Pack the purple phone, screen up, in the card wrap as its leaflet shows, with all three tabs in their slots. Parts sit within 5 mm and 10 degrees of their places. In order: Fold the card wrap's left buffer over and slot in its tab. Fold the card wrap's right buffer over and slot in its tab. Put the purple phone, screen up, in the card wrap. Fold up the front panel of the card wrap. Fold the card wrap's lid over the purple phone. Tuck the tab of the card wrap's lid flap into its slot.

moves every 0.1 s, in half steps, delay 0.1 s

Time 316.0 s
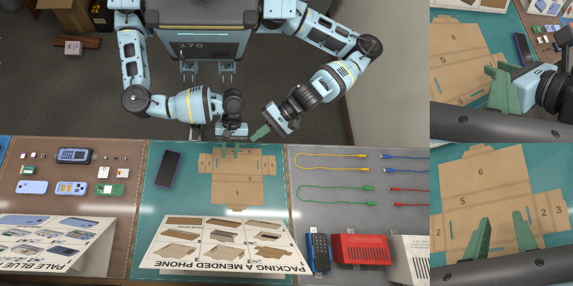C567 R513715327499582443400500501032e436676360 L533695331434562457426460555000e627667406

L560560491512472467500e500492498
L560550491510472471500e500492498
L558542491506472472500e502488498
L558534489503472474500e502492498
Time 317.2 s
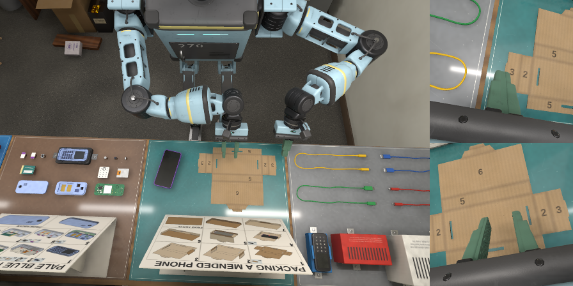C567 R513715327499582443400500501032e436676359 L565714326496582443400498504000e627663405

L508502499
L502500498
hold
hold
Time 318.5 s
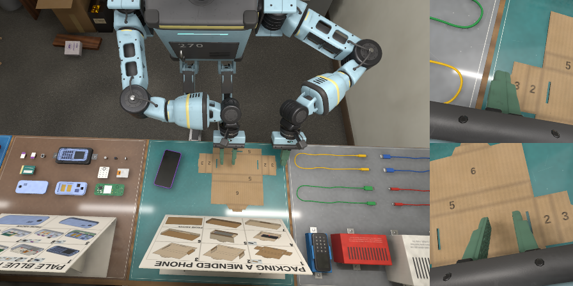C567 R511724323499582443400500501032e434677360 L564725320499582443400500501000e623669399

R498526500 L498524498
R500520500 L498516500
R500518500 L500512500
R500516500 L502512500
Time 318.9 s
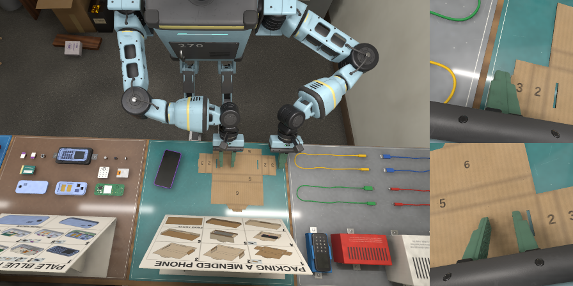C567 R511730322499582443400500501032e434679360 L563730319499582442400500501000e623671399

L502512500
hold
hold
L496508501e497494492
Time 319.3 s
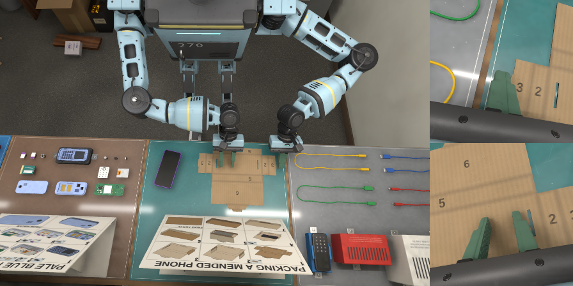C567 R511730322500581442400501501032e434680361 L563730319499581442400500501000e623671399

L490504501e495496489
L484504502
L484504502
L488502500
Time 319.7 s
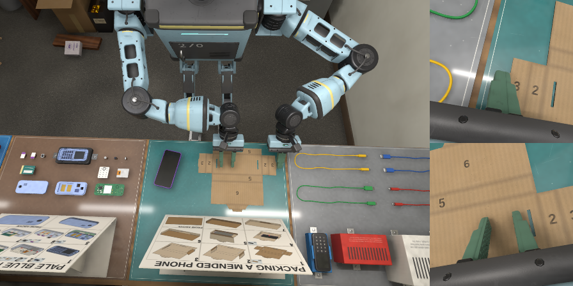C567 R511730322500581442400500501032e434680360 L562730320500582442400501501000e622670397

hold
L490496499
L490492499
L490488499
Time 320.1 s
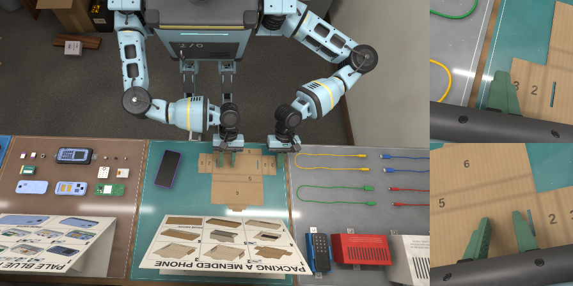C567 R511730322500582442400500501032e434680360 L562729320501582442400501500000e622670397

L490488499
hold
L492496499
hold
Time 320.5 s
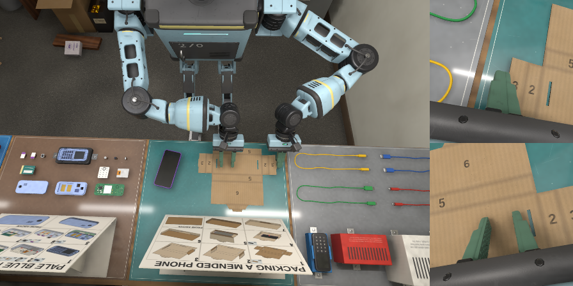C567 R511730322500582442400500501032e434680360 L562728320501582443400501501000e622670397

hold
L492492499
L492486499
L490484499
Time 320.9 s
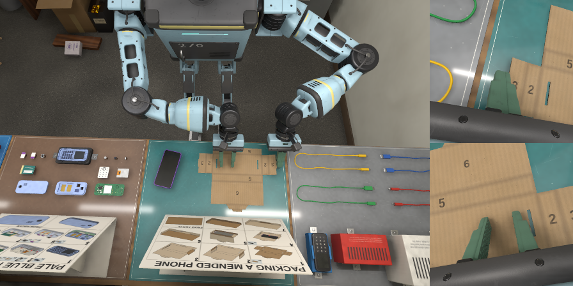C567 R511730322500582442400500501032e434680360 L561726320500582443400501501000e622669397

L488486498
L486490500
L484492500
L482496500
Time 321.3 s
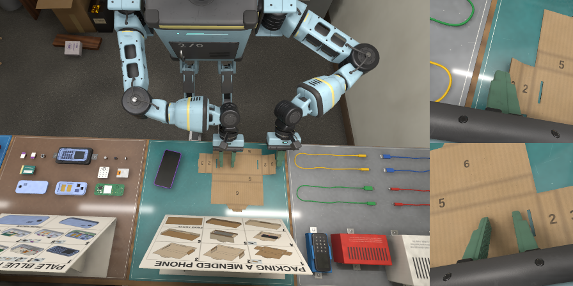C567 R511730322500582442400500501032e434680360 L559723320500582442400501501000e621669396

L482500500
L484506500
L486512498
L490524499
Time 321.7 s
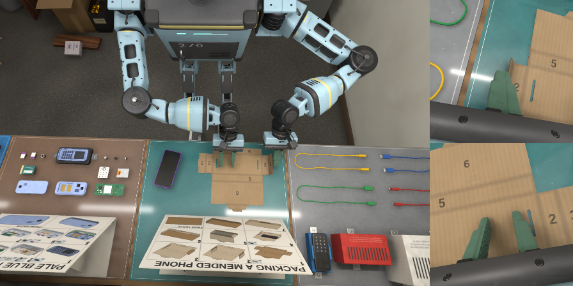C567 R511730322500581442400500501032e434680360 L556724320500582442400500501000e620670394

L496526498
L498522500
L496518499
L496510499
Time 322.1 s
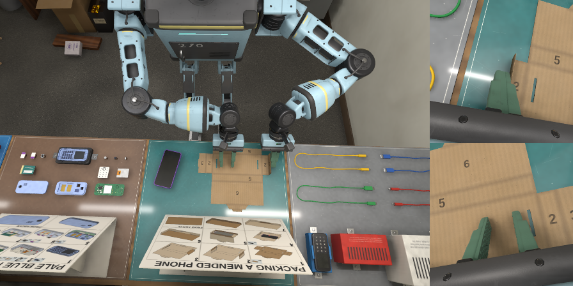C567 R511730322500582442400500501032e434680360 L555728320499582442400500501000e619672393

L494504499
L496498499
L498492500
L496488499
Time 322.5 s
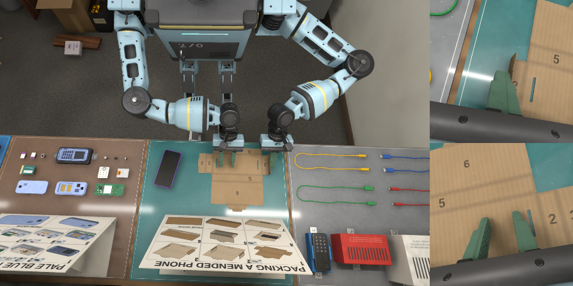C567 R511730322500582442400500501032e434680360 L555728320499582442400500501000e619672393

L494488499
L490488499e497490492
L488486498
L482486498
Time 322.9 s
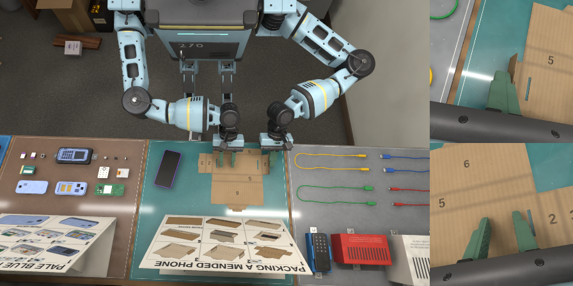C567 R511730322500582442400500501032e434680360 L553725320500582443400500501000e618671392

L482488500500500500514
L492484499500502500512
L506480497502502502520
L510478497500500502500
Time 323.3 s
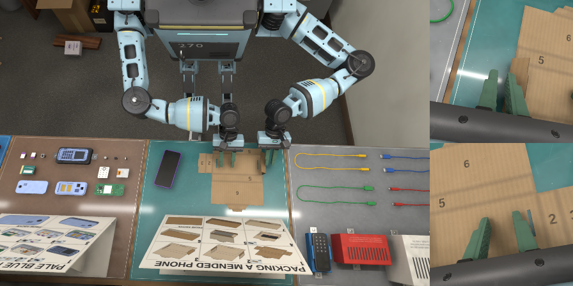C567 R511730322500582442400501501032e434680360 L552721320499582443400500502015e618669391

L504480499500500500517
L492488499
L480496497
L474504499
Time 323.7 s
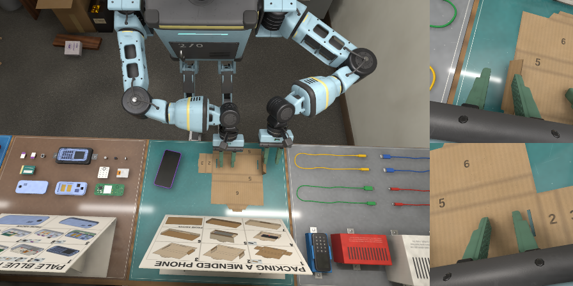C567 R511730322500582442400500501032e434680360 L550718320499582443400500502032e617669390

L472510498
L476514499
L484516500
L492520499
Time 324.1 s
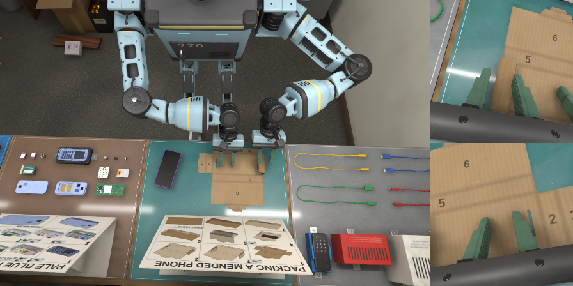C567 R511730322500582442400500501032e434680360 L545720320499582443400500502032e614671386

L496522499
L498522500
L500522498e496502498
L502520498
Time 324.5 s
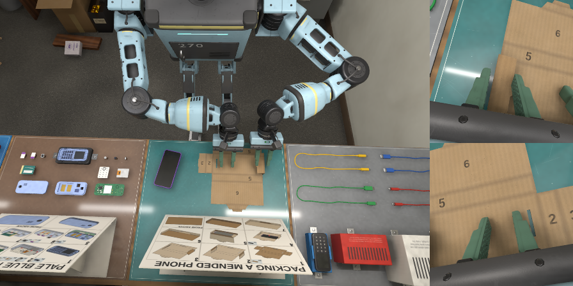C567 R511730322500582442400500501032e434680360 L544725320499582443400500502032e613673386

L502514498500500500491
L500512500
L498512500500500500482
hold
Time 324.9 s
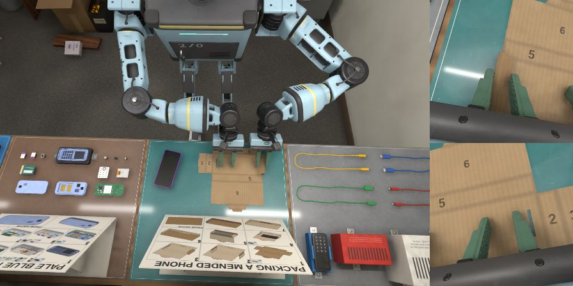C567 R511730322500582442400500501032e434680360 L544727320499582443400500502013e613674386

L498506498
hold
hold
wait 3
R488488500 L502496498500500500515
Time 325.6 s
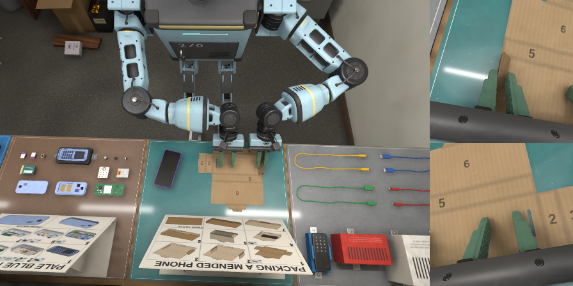C567 R511730322500581442400500501032e434680360 L544728320499582443400500502013e613674386

R475462503502500500480 L506486499500500500519
R458456501 L504464499
R441470503500500500468 L498452500
R433480502 L478466499
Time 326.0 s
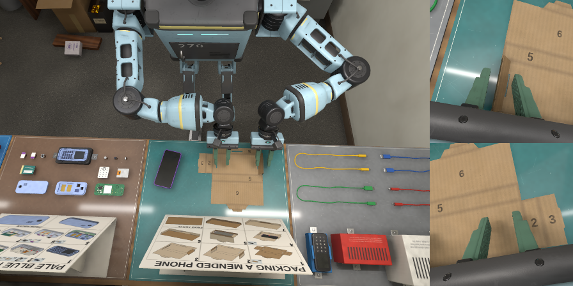C567 R502722323500582442400500501032e425676359 L545721320499582442400500502032e614671386

R435482502 L458492501
R439488500 L450508500e464508465
R443498501 L451518502
R445508501e449496508 L464530501
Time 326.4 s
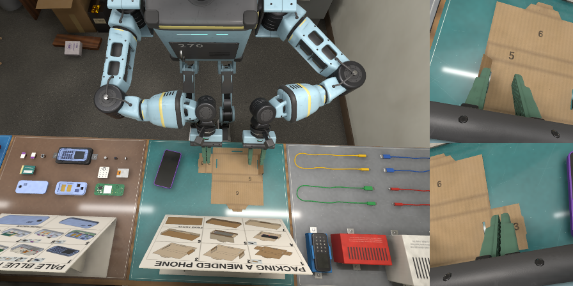C567 R488720323500582442400500501000e411675360 L535722320499582443400500502032e607673379

R449520502e452500510 L478540501
R462534501 L490534501
R474544501 L498524500
R486534500 L500520500
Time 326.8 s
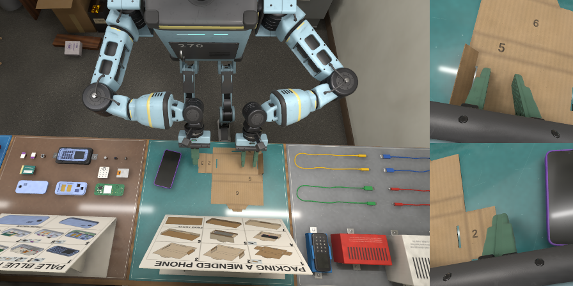C567 R480727323500582442400500501000e403677362 L532729320499582443400500502032e604677378

R498520500 L500516500
R500514500 L500512500
R500514500
hold
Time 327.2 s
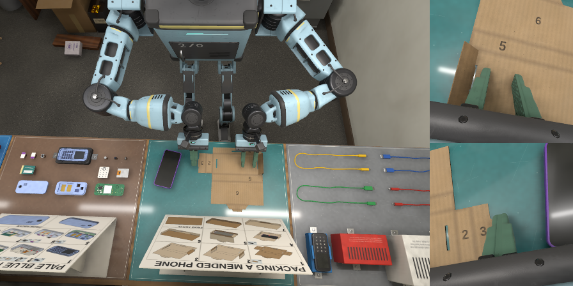C567 R479730323499582442400500501000e403679363 L532729320499581442400500502032e604678378

hold
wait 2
R506502501
R510504501
R514502502
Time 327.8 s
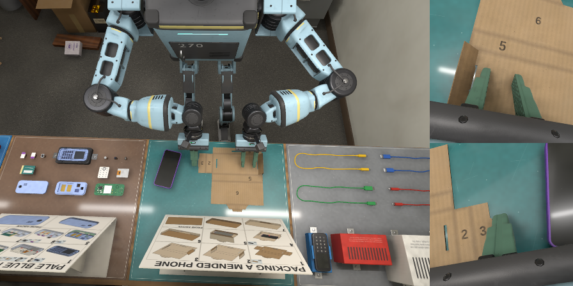C567 R480730323499582442400500501000e404679363 L532729320499581442400500502032e604678378

R516502500
hold
R508500497
R508496497
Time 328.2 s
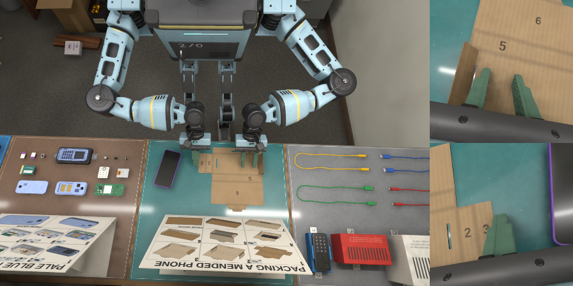C567 R481730324498582443400499502000e405680362 L532729320499581442400500502032e604678378

R508492497500500498500
R508488497
R508488497
R508492499
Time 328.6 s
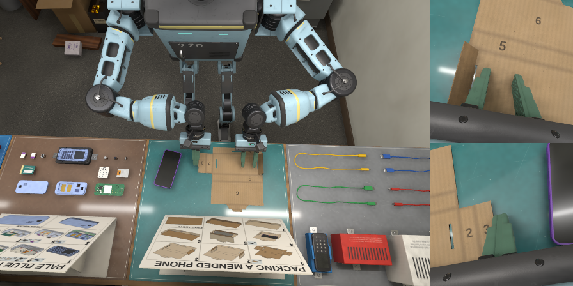C567 R481728324498582443400499502000e405679362 L532729320499581442400500502032e604678378

hold
R506498499
hold
hold
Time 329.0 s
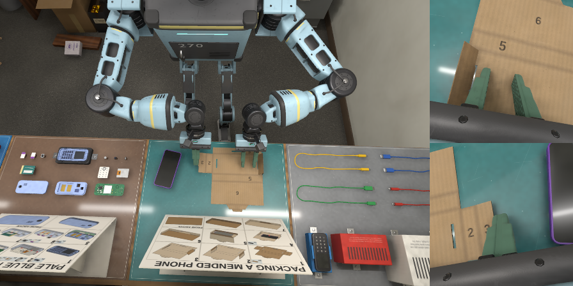C567 R481728324498582443400499502000e405678362 L532729320499581442400500502032e604678378

R506492499
R508486499
R510484497
R512486498
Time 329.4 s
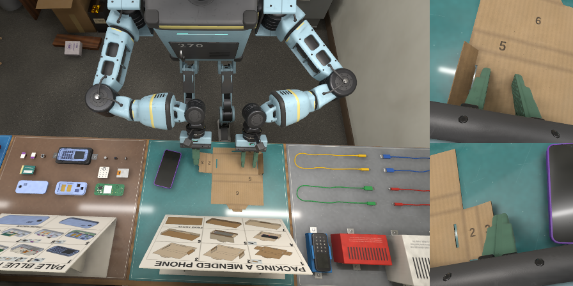C567 R482725324498582443400499502000e406678362 L532729320499581442400500502032e604678378

R514488498
R516490498
R518496498
R516500498
